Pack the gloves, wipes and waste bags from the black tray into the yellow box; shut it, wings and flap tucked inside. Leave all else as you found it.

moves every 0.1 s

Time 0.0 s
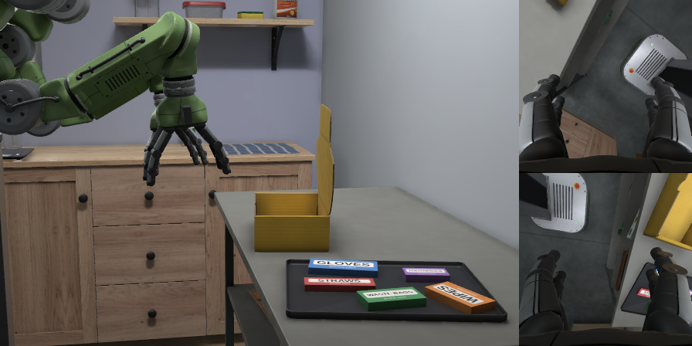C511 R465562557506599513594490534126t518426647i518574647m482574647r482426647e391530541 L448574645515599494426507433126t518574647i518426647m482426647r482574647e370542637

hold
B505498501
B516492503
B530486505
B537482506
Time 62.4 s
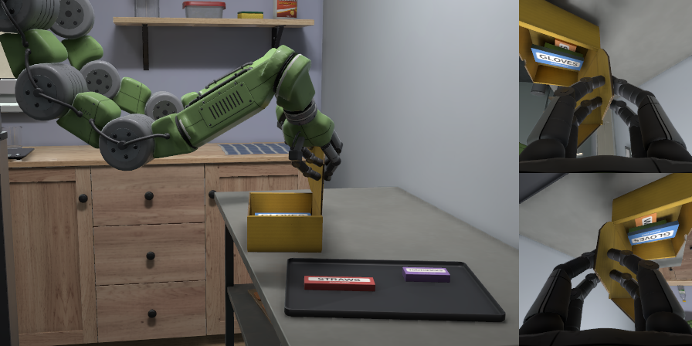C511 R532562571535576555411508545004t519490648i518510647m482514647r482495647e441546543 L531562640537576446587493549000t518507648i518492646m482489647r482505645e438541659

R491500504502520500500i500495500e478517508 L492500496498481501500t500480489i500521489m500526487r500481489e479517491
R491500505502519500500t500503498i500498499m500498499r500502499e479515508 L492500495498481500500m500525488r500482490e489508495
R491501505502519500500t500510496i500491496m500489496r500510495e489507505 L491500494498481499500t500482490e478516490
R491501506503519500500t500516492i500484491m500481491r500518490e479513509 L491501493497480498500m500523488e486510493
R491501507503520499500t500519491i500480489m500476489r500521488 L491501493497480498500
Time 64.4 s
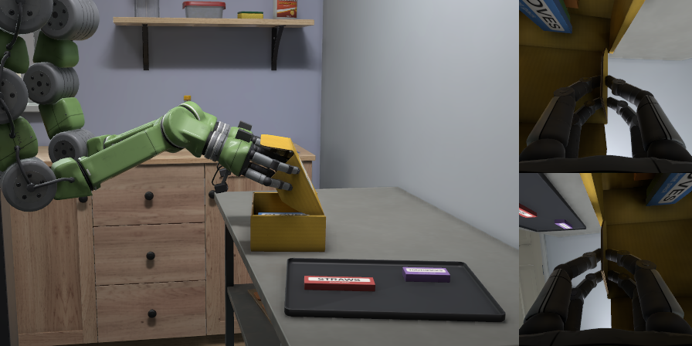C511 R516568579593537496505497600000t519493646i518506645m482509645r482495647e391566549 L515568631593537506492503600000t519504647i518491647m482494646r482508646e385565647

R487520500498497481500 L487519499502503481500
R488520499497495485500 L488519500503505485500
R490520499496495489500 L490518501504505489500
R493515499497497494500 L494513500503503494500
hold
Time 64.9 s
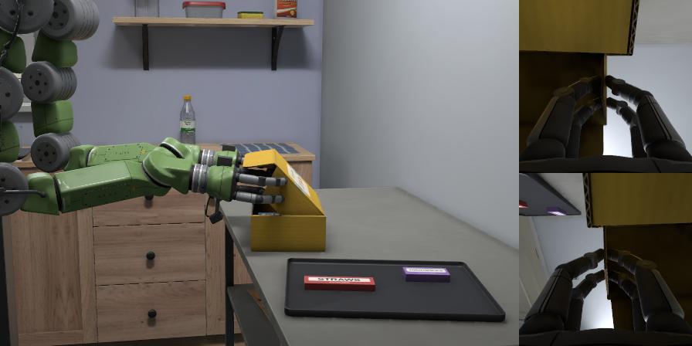C511 R510575579599512501499499600000t518494646i518507646m482509645r482496646e380567543 L510575632599513501499501600000t519504647i518491647m482494646r482507645e373566650

Li500524487m500517491r500478489
L500503498
Rt500509495i500483491m500488494r500519490
Rt500503498i500494497m500496498r500507497 L500503498
R498506500t500499500i500501500m500501500r500499500
Rt500499500i500501500m500501500r500499500
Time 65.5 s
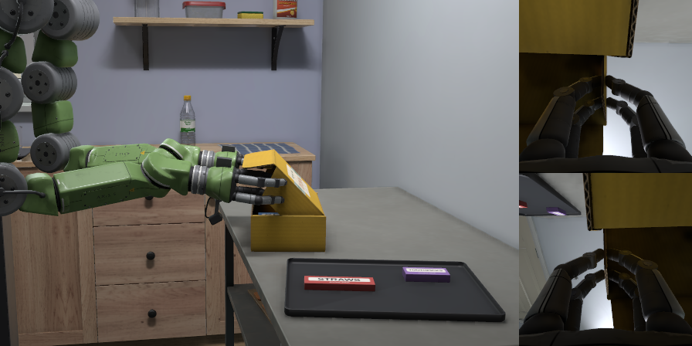C511 R510575579599512501499499600000t519493646i518509646m482510646r482494647e379567543 L509575632599513501499501600000t519504647i518491647m482494646r482507645e373566650

R498504499t500499500i500501500m500502500r500499500
R497502499t500498500i500502500m500502500r500499500
R495501499t500494500i500505500m500506500r500494499
R491500499t500488500i500511500m500512501r500486499
R485500498t500485500i500515500m500517501r500481499
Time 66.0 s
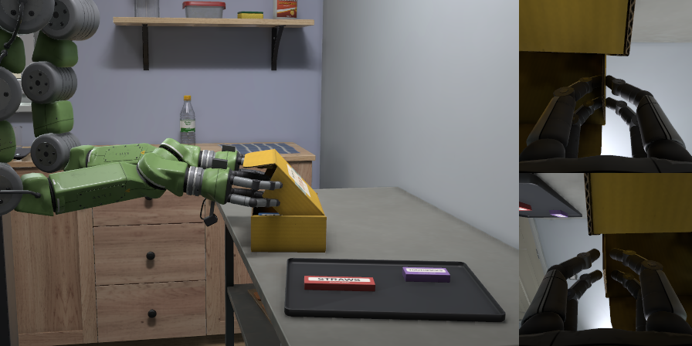C511 R507576578599514501499500600018t518482647i518516646m482519646r482484646e378567541 L510575632599513501499501600000t519504647i518491647m482493646r482506645e373566650

R478500495500501500500t500483500i500518500m500519501r500481500 Lr500478488
R473499490500503500500t500483500i500519500m500519500r500482500
R475498479500507500500t500483500i500519500m500519500r500483500
R480498469500512500500t500486500i500516500m500515500r500485500
R486495464501515501500t500491500i500510500m500508500
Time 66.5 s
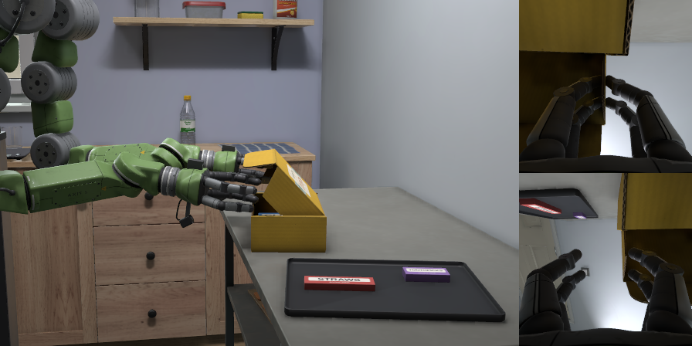C511 R496576570599514492508500600067t518458647i518541647m482544647r482459646e369564535 L509575632599513501499501600000t519504647i518491647m482492646r482506645e373566650

R492492466503517502500m500502500
R500484475506516504500
R507478484509513507500
R510475490512512508500
R511474493513511509500
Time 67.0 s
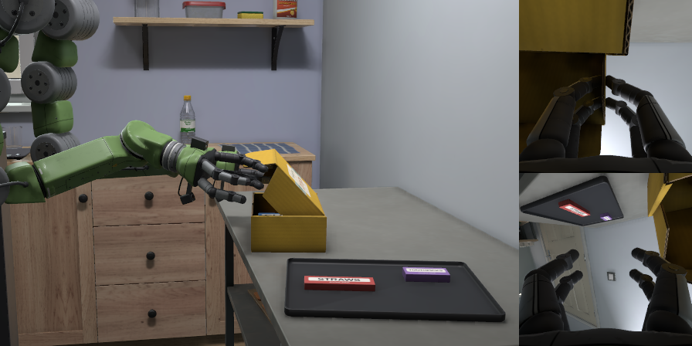C511 R496566557591528468536488593075t518454647i518546647m482546647r482454646e373565538 L509575632599513501499501600000t519504647i518491647m482492646r482505645e373566650

R511475497512511509500
R511475500512511509500
R509479508513511509500
R508482516513511509500
R507485522512510510500
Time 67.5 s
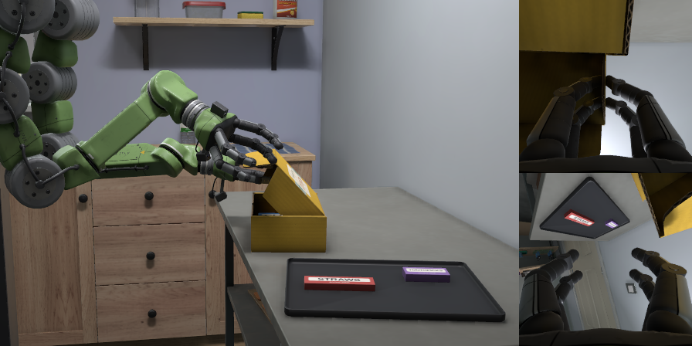C511 R501556561577550461556476580075t518454647i518546647m482546647r482454646e394565550 L509575632599513501499501600000t519504647i518491647m482492646r482505645e373566650

R506485524512510510500
R505485524513511510500 Lt499484491i501525486m501518491
R505485524513511509500
R506486524512511509500
R506487524512510510500
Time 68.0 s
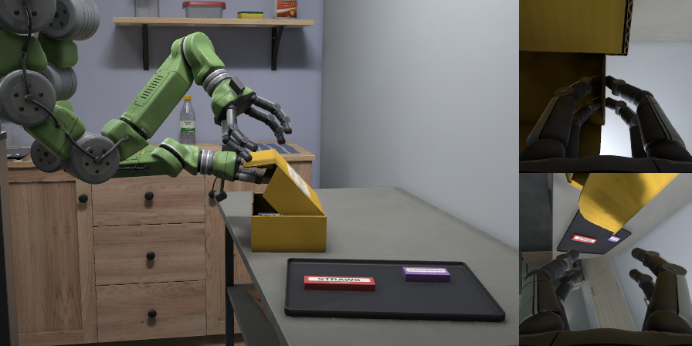C511 R504549573561569461572471563075t518454647i518546647m482546647r482454646e416556565 L509575632599513501499501600000t518504647i518491647m482492646r482505645e373566651

R506490524512510509500
R506494524513510509500
R505500525513510509500
R505503525513510509500
R504506525513511509500
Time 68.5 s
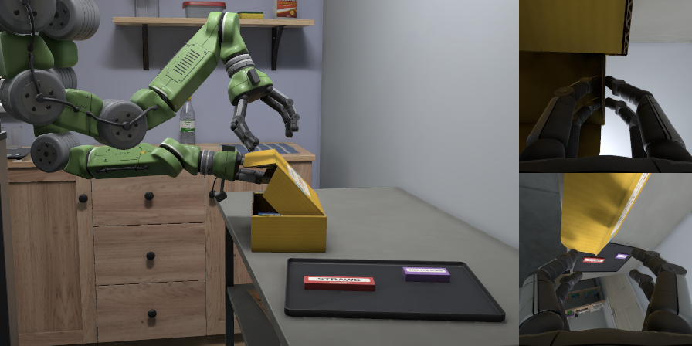C511 R506548587541586469587473541075t518454647i518546647m482546647r482454646e429541573 L510575632599513501499501600000t518504647i518491647m482492646r482505645e373566651

R504506525513511509500e511466504 Le501499500
R504506526513510509500e511467503 Le501498500
R505506526513510508500e512470503 Le501499500
R505506526513510508500e513474503 Le501501500
R504507525513510508500e513477503
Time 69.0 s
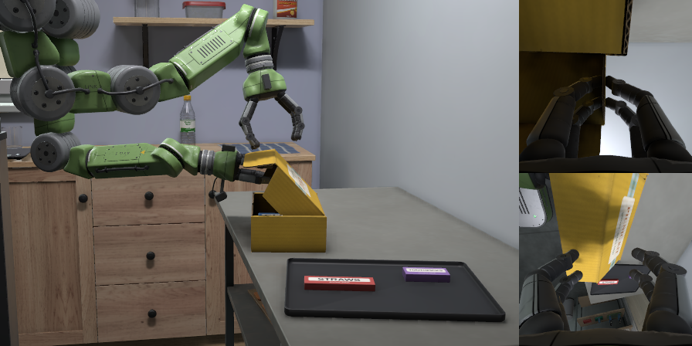C511 R508551601522596483597481518075t518454647i518546647m482546647r482454646e435524576 L509575632599513501499500600000t518504647i518491647m482492646r482505645e373566651

R503509522513510508500e512480501 Le502498500
R503510518512509508500e511485500 Le502500500
R502510513509507506500e509494499
R500509508507505504500e505499499
R499506503
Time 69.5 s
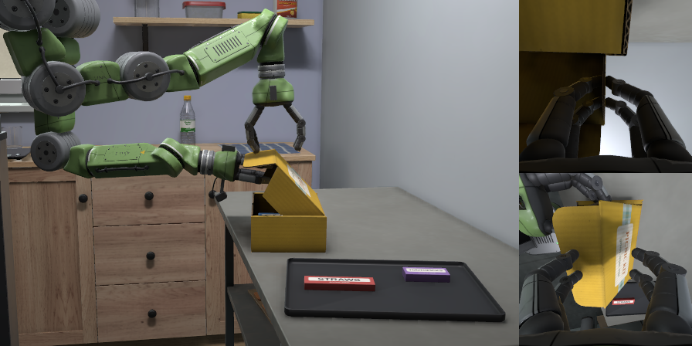C511 R509556611508600499600492500075t518454647i518546647m482546647r482454646e440517576 L509575632599513501499500600000t518504647i518491647m482492646r482505644e373565651

Lt500484491r500480489
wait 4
R500500498
hold
R500500499
hold
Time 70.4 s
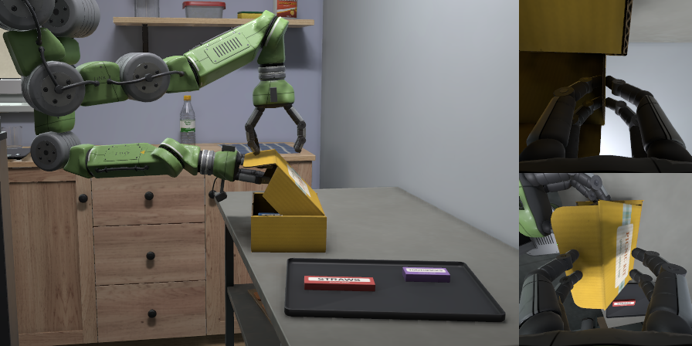C511 R510557611507600500600493500075t518454647i518546647m482546647r482454646e440518576 L509575632599513501499500600000t518504647i518491647m482492646r482505645e373565651

hold
R500499499 L499504499t500488494i500520490m500514494r500484492
R500498498 Lt500496498i500507497m500505498r500494498
R500497497 L498504499t500501500i500499500m500499500r500501500
R500497497 L498503499t500501500m500499500r500501500
R500497498 L497503499t500501500i500498500m500498500r500501500
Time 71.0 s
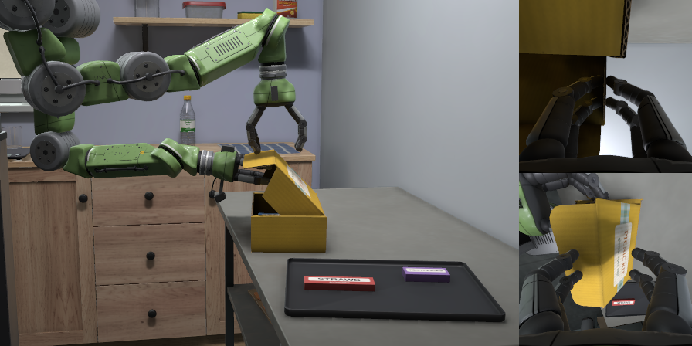C511 R510556610507600500600493500075t518454647i518546647m482546647r482454646e441517575 L509575632599513501499500600002t518507648i518490647m482490647r482507645e372565651

L495502500t500501500i500498500m500498500r500502500
R499498499 L490501500t500506499i500494500m500495500r500506500
R499499499 L484499502t500513499i500490500m500490500r500512501
L476499505500499500500t500516499i500485500m500486500r500517501
L472499511500497500500t500517500i500483500m500483500r500520501
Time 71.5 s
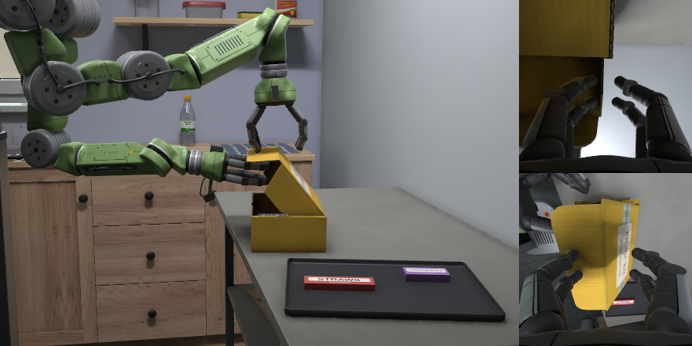C511 R510556610507600500600493500075t518454647i518546647m482546647r482454646e441517575 L502576633599514502498500600024t518520647i518480647m482480647r482518646e366564653

L474499522500492500500t500516500i500482500m500482500r500520501
R499500499 L481497532501487500500t500516500i500482500m500481500r500520500
L492497536501487501500t500517500i500482500m500481500r500519500
L503499534501490504500t500517500i500481500m500481500r500519500
L517501527502498508500t500517500i500481500m500482500r500519500
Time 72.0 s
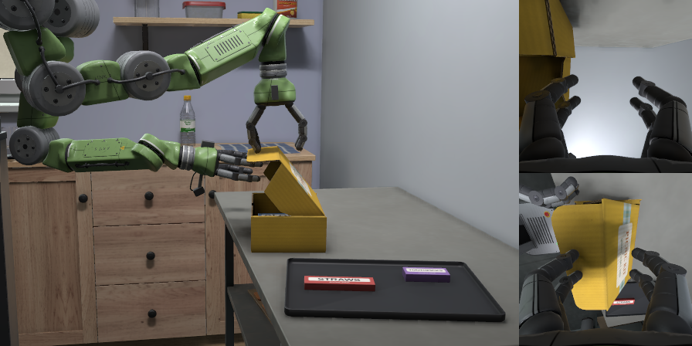C511 R510556610507600500600493500075t518454647i518546647m482546647r482454646e441517575 L496576651596519519481498598085t518550647i518449647m482449647r482552647e359562653

L528502519502505511500t500518499i500482499m500482499r500518499
R499501499 L535501514502509512500t500518499i500482499m500482499r500518499
L538500512502511512500t500514500i500486499m500485499r500514499
L540500511502512513500t500507501r500508500
Rr500500501 L541501511502512514500t500505500
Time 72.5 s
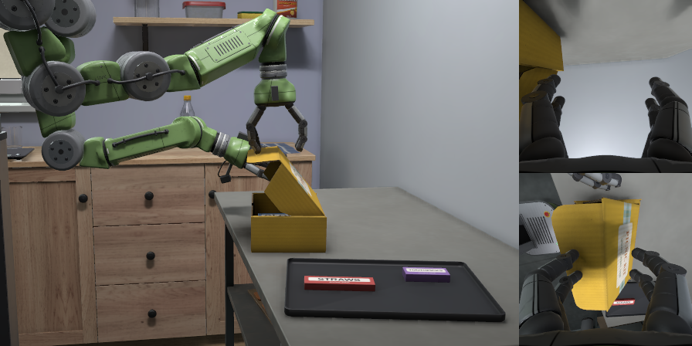C511 R510556610507600500600493500075t518454647i518546647m482546647r482454646e441517575 L513577658593537506497493600126t518572647i518427646m482426646r482574646e379564647

L542501510502513515500
L542500507502513515500
R499500500 L541497500502513515500
Rr500499500 L539495489502512515500t500499500
R499500499501500500500 L536494480502512515500
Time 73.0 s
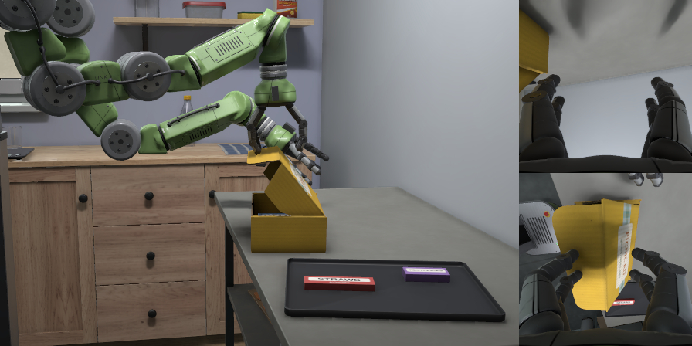C511 R510556610507600500600493500075t518454647i518546647m482546647r482454647e441517575 L536578659579560487522492597126t518574646i518426646m482426646r482574647e412559653

R498501499 L533496474502512515500
R497503499500500501500 L527500470502512515500
R495506499 L520506465503513515500
R495508499500500502500 L513512464503512514500
R494509499 L509514465502510512500
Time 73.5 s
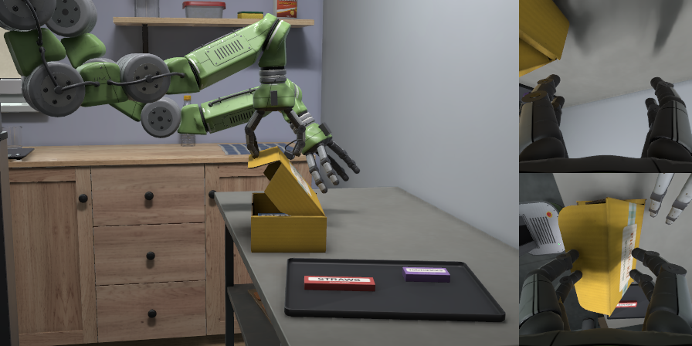C511 R509559610505600500600495500075t518454647i518546647m482546647r482454647e440518575 L550582641553580474547498588126t518574646i518426646m482426646r482574647e438544652

R494510499500500502500 L505516471501507508500
R494510499500500502500r500500499 L503518479500504504500
R495508499 L502517487
R496506499500500501500 L501513492
R497504500 L500508496500500500500
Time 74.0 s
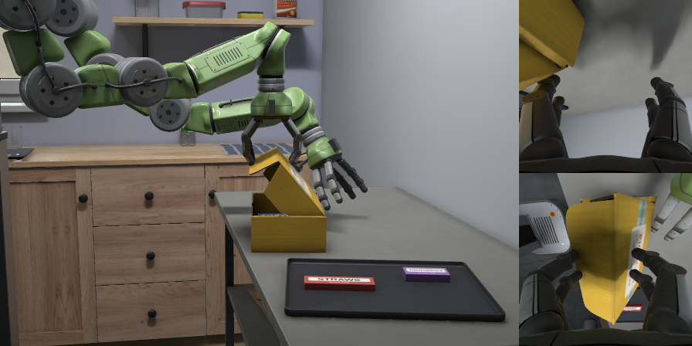C511 R507563610502600500600498500075t518455647i518546647m482546647r482454646e439520575 L551590632547583471551500586126t518574646i518426646m482426646r482574647e444540648

L499503498
Rt500499500
Rr500500501
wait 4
Rr500501500 L500499499
hold
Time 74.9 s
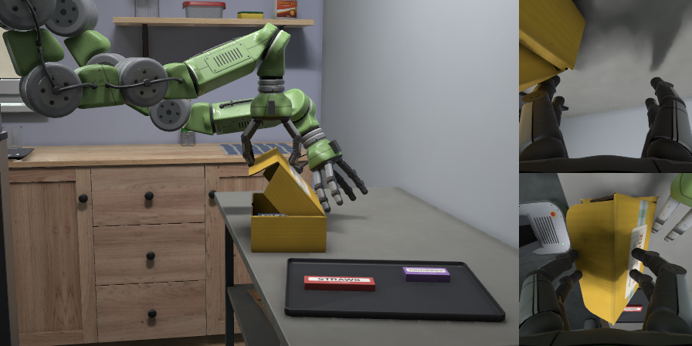C511 R507564610502600500600498500076t518454647i518546647m482546647r482454647e439520575 L552591632547583471551501586126t518574646i518426646m482426646r482574647e445540648

hold
hold
R499504499501500501500
R500509499501500503500
R501513499500500504500 L499499500
R502515499 L499499500
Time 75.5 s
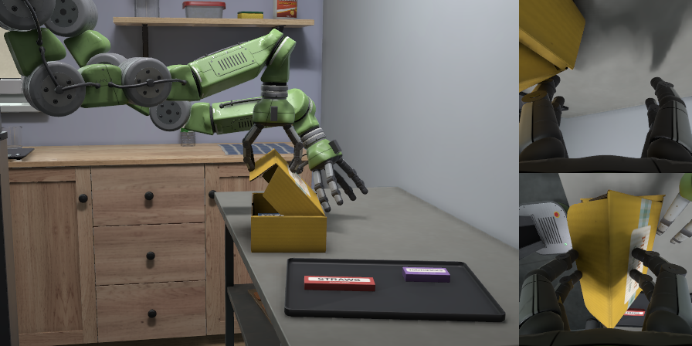C511 R507568610497600500600503500077t518453647i518546647m482547647r482453647e441520575 L552591632547583471551501586126t518574646i518426646m482426646r482574647e445540648

R502515499500500498500r500501499
R502515499500500495500
R502514499500500495500t500504500i500495500m500496500r500505500
R504513499500500496500t500508500i500490500m500490500r500510501
R505512499500500497500m500491500r500510500
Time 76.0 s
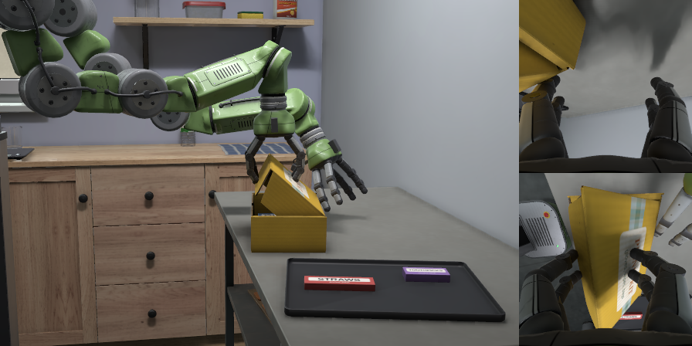C511 R509573610504600500600496500073t518454647i518543646m482544646r482454646e440525574 L551591632547583471551501586126t518574646i518426646m482426646r482574647e445540648

R504513499500500498500i500495500m500495500
R501514499500500497500t500503500i500499501m500499501r500505500
R498514499500500496500t500501500i500502501m500502501r500502500
R496512499500500495500t500500499i500503501m500503501r500501500
R495511499500500495500m500503500r500499500
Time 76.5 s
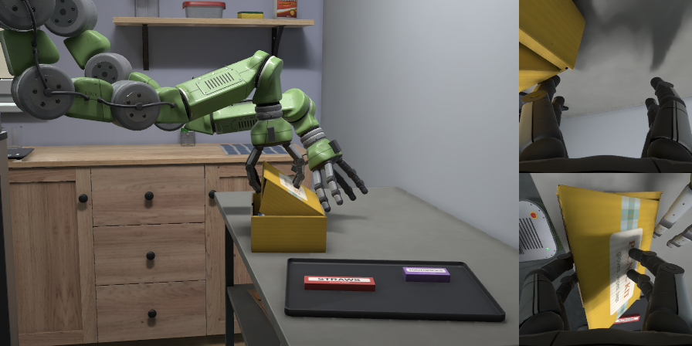C511 R510578610514599501599486500071t518455646i518542646m482542647r482455647e436531573 L552591632547583471551501586126t518574646i518426646m482426646r482574647e445540648

R496510499t500499500i500502500
R496509499500500502500i500502500m500502500
R496508499499500506500r500501500
R496507499499500509500m500501501r500501500
R496507499500500511500i500500501
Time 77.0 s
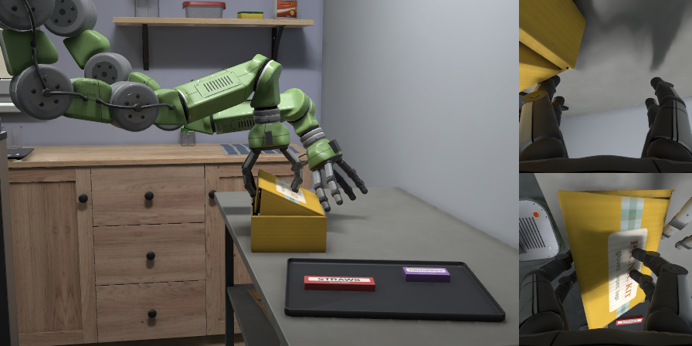C511 R508580610509600500600491500078t518452647i518546646m482547646r482452647e435532573 L552591632547583471551501586126t518574646i518426646m482426646r482574647e445540648

R495507499500500512500t500503500i500497501m500498501r500504500
R494507499500500511500t500507500i500492500m500492500r500509500
R494507499500500509500t500510500i500486500m500486500r500513500
R494508499500500508500i500483499m500484499r500513499
R493510499500500508500i500485499m500485499r500511499
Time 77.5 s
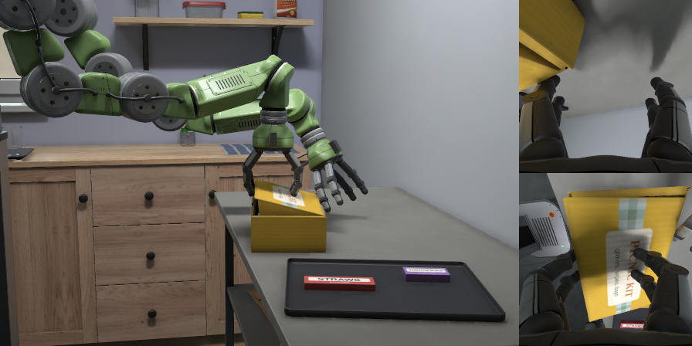C511 R507581610498600500600502500078t518454647i518548646m482549646r482455647e440527574 L552591632547583471551501586126t518574646i518426646m482426646r482574647e445540648

R493512499500499508500i500485500m500485500
R494513499500499508500t500507499i500486500m500486500r500509499
R496511499500500507500t500505500i500489501m500489501r500506500
R496512499500500507500t500503500i500491501m500491501r500504500
R498506499t500496500i500503501m500502501r500495500
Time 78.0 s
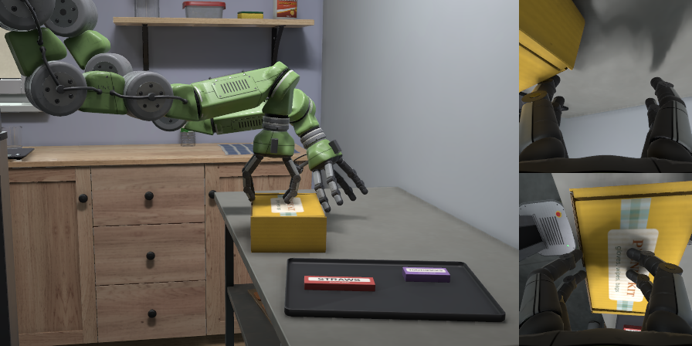C511 R506584610492600500600508500063t518459647i518538646m482540646r482460647e442527575 L552591632547584471551501586126t518574646i518426646m482426646r482574647e445540648

Rt500494500i500509501m500506501r500493500
Ri500511501m500508501r500495500
Ri500511500m500508500
Ri500511500m500508500
hold
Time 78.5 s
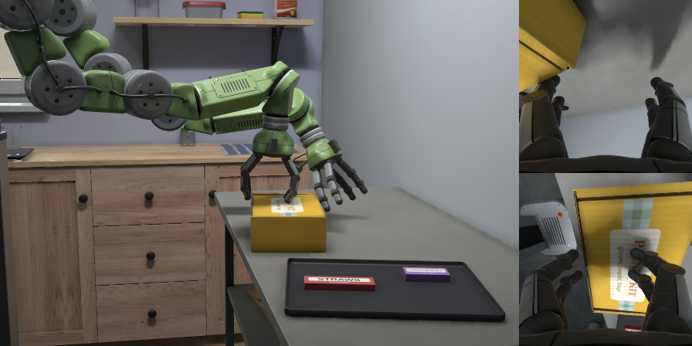C511 R505584610491600500600509500074t518454647i518544647m482544646r482455647e442526575 L551591632547583471551500586126t518574646i518426646m482426646r482574647e445540648

R500503499t500498500i500512500m500509500r500497500 L500499500
R500497499t500492500i500518499m500516500r500492500 L498495501
R499490498t500487500i500525498m500523499r500487500 L495489504
R499480497500500500500t500486500i500523497m500522498r500486500 L492482507
R499473494500500497500i500506500m500507500e499495497 L489477510
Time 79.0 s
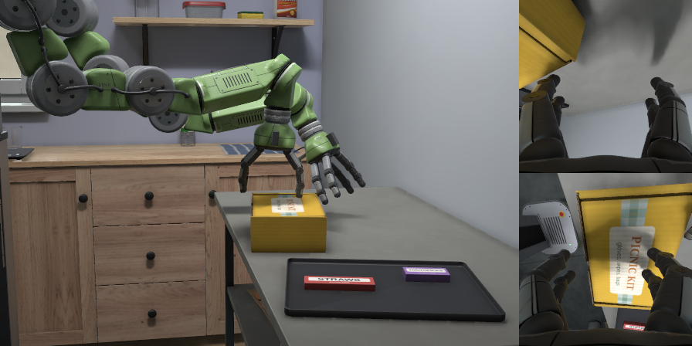C511 R506579610491600500600509500115t519439647i518570645m482569646r482440647e442524575 L550585634547583471551501586126t518574646i518426646m482426646r482574647e443541649

R498473486500500493500i500496501m500497500 L485474515
R499475478500500489500i500493502m500494501 L483474521
R500477472500500486500i500495501 L483475525
R501479470499500485500r500499500 L485476525
R501480469499500484500m500499500 L487481521
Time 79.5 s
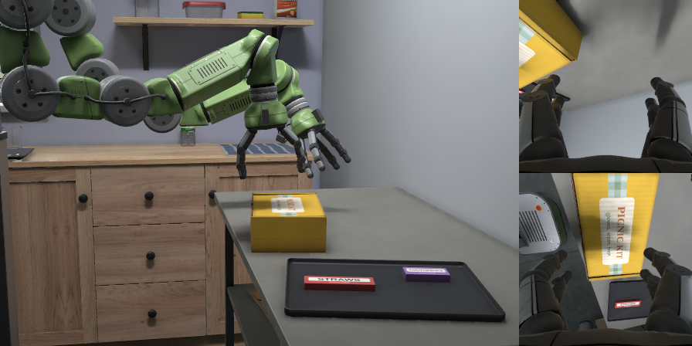C511 R507567598511599501599489500110t519437647i518563647m482564647r482438647e432529567 L542573645547583471551500586126t518574646i518426646m482426646r482574647e438542654

R500481470499500485500 L490486515
R500485476500500488500 L495493508
R500489483500500491500 L498497502
R500494490
hold
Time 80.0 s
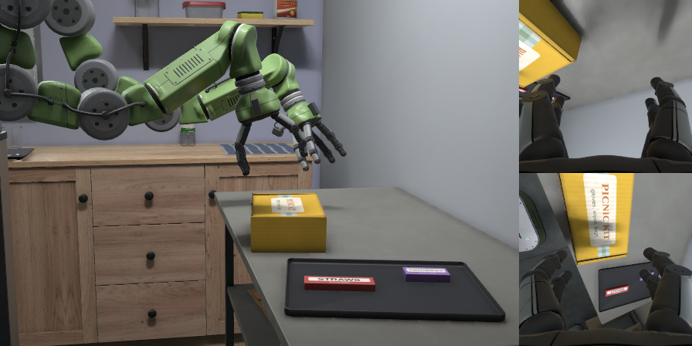C511 R508560587531595501595469500110t519437647i518563647m482563647r482437647e424534561 L540570649547583471551501586126t518574646i518426646m482426646r482574647e438541655

hold
hold
hold
hold
hold
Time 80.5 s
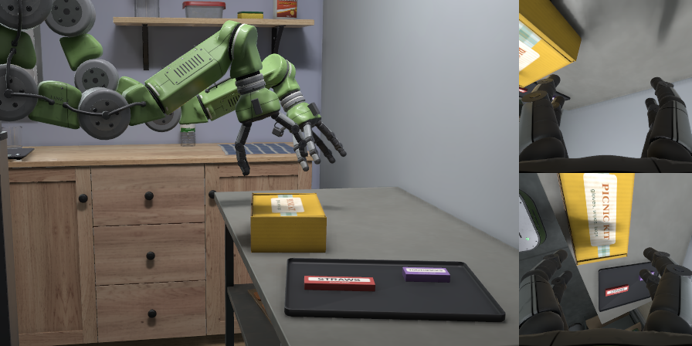C511 R508560587531595501595469500110t519437647i518563647m482563647r482437647e424534562 L540570649547583471551501586126t518574646i518426646m482426646r482574647e438541655

R499499500
hold
hold
L499499500
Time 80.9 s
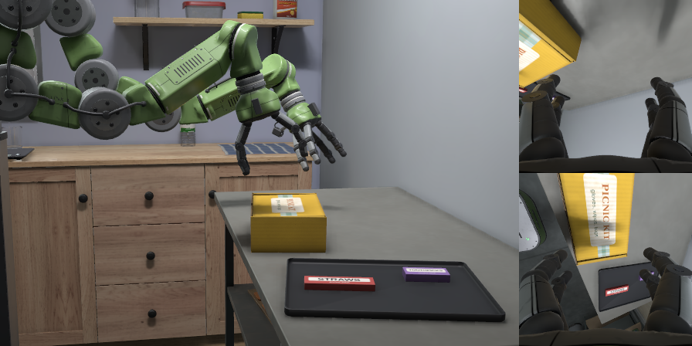C511 R508560588530595501595470500110t519437647i518563647m482563647r482437647e424534562 L540570649547583471551501586126t518574646i518426646m482426646r482574647e438541655

hold
hold
hold
hold
hold
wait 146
done
